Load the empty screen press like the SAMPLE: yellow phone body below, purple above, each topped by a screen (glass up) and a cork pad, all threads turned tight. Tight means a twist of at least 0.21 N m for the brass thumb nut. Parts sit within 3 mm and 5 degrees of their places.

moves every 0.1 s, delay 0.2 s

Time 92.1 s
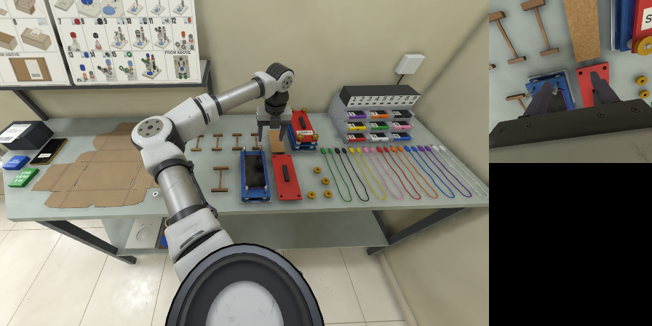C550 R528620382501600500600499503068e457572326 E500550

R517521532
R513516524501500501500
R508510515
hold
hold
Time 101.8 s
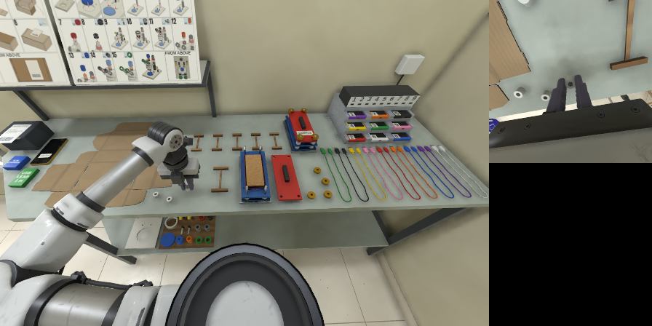C550 R455633338500600500600500503017e411584260 E500550

R540483530
R540483530501500500500e516493548
R539483529
R539484529
R539484530
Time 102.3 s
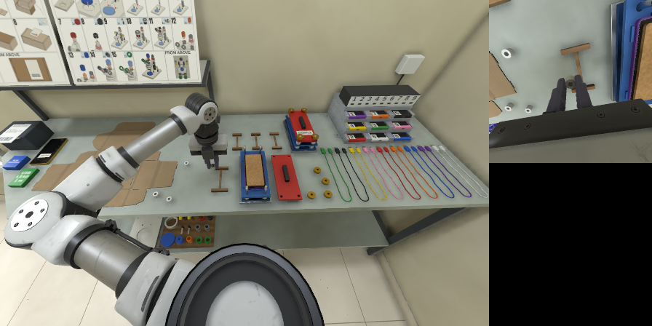C550 R477623354500600500600500502017e419578286 E500550

R539484529
R537484528
R533487525
R523496517
R513504510
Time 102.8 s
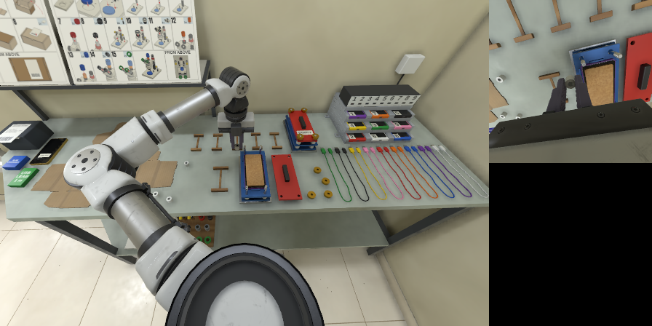C550 R497615369500600500600500502017e433572307 E500550

R505504504
R501502501
hold
R500500500
hold
R500501500
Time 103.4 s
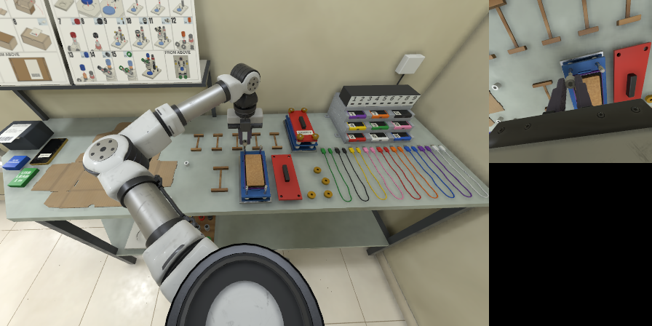C550 R501616371501600501600499502017e436572310 E500550

R500502500
R500504500
R500505500
R500506500
R499505500
R499503500
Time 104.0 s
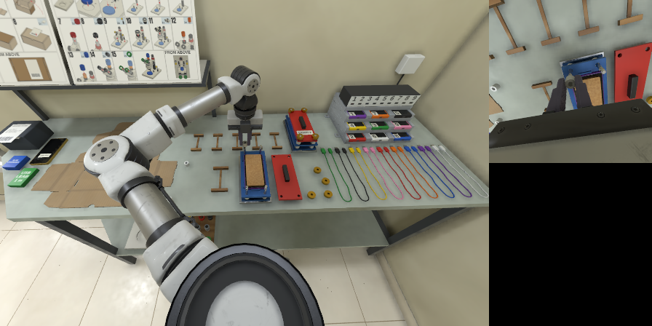C550 R501618371501600501600499502017e436573310 E500550

R500501500
hold
hold
R500508500
R500515500
R500518500
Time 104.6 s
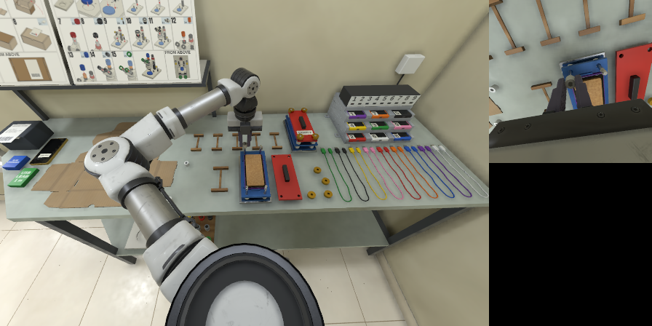C550 R501620371500600501600500502017e435574310 E500550

R500517500
R500514500
R501509500
hold
R500501500500500500510
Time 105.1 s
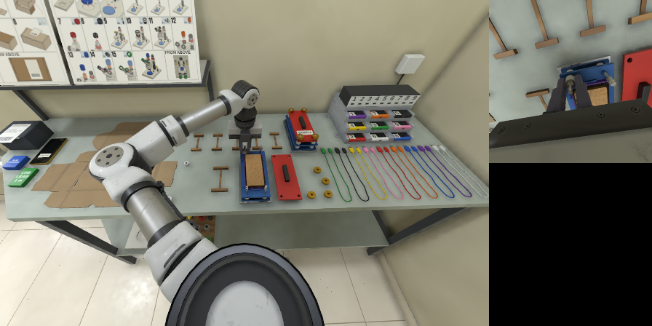C550 R501628371501600501600499502017e435578310 E500550

R500500500500500500508
hold
hold
R500498500
R500489500
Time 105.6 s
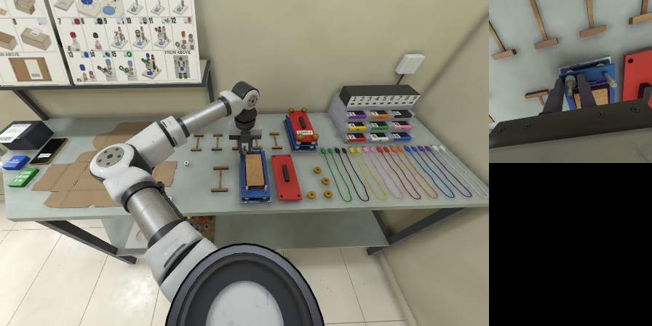C550 R501628371500600501600499503025e435578310 E500550

R499478500
R497466500
R492462500500499500507
R476480498500495500500e489494488
R460503496500493500500
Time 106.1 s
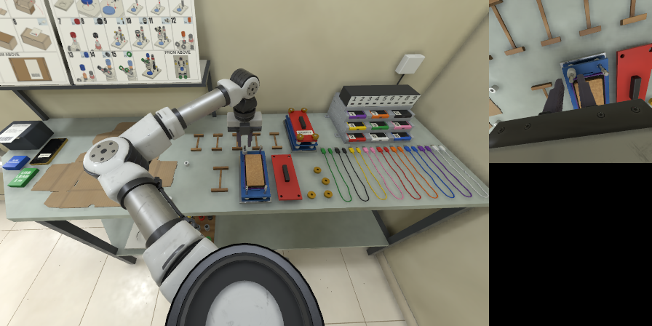C550 R499615371500600501600500503025e435571309 E500550

R452515495500492500500
R451517495500491500500
R452516495500491500500
R452516495499492500500
R452516495499492500500
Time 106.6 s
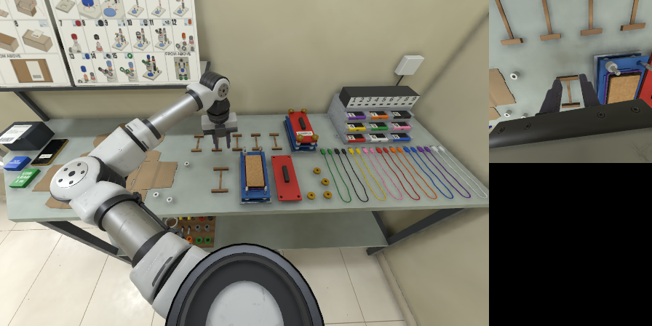C550 R475621369501600501598499518032e424576295 E500550

R453516495500492501500
R454515495500492501500e489511477
R457514496500492500500
R467511497500494500500
R477507498500496501500
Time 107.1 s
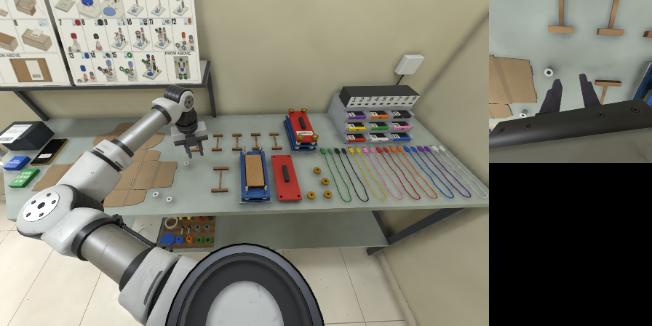C550 R450629366501600500594499533032e417580283 E500550

R488504499
R496502499500499500500
hold
hold
R499510500
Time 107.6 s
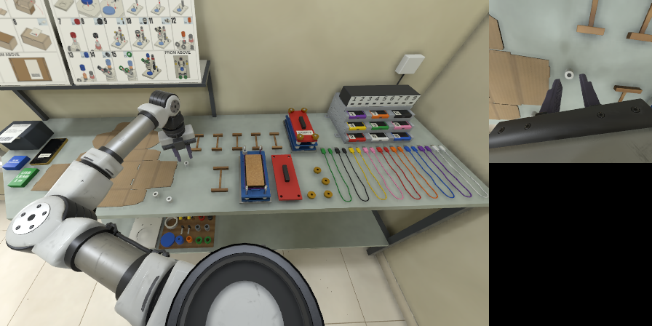C550 R443631366500600500593500537032e416581280 E500550

R498519500
R499521500
R500516500
R500509499
hold
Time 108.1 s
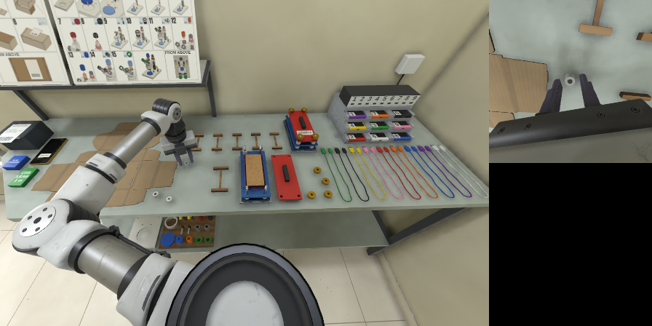C550 R443639366500600500593500537032e416585279 E500550

hold
R500500500500500500478
hold
hold
hold
hold
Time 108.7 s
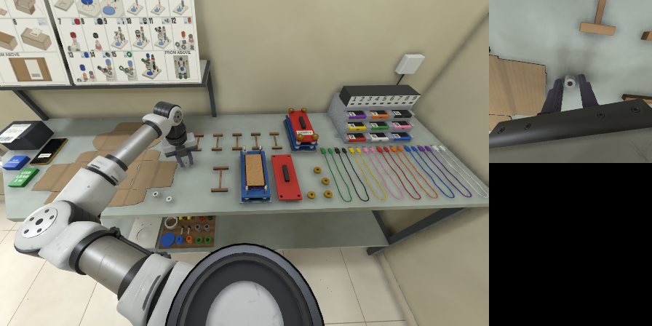C550 R443640365500600500593500537018e416585279 E500550

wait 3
R507491501500501500500
R517483502500502500500
R532480503500505500500
R544481504500507500500
R550480504500507500500
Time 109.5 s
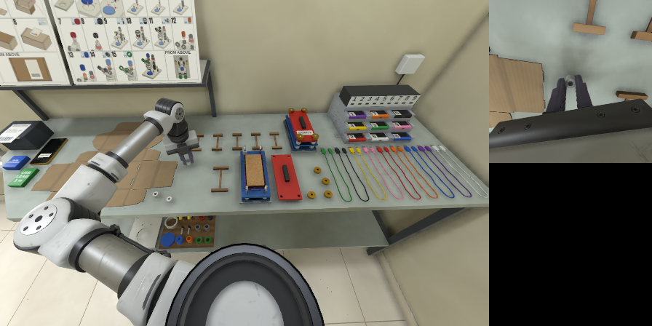C550 R448635366500600500594500535017e417582282 E500550

R551480504500507500500e513494526
R551480504500507500500
R552481505500507499500
R552481505500507499500
R551481505500507500500
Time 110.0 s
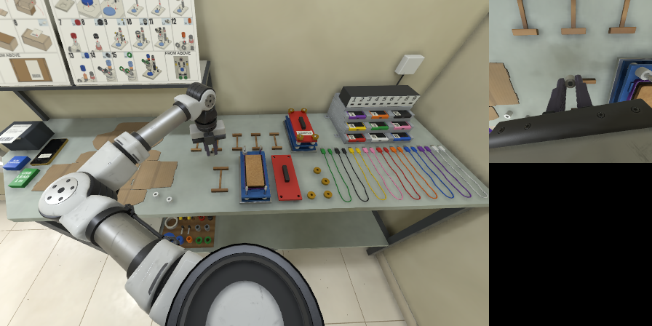C550 R475625368500600500598500521017e425578297 E500550

R551481505500507500500
R551482504500507499500
R550487504501507499500
R546494504501506500500
R532503503500504500500
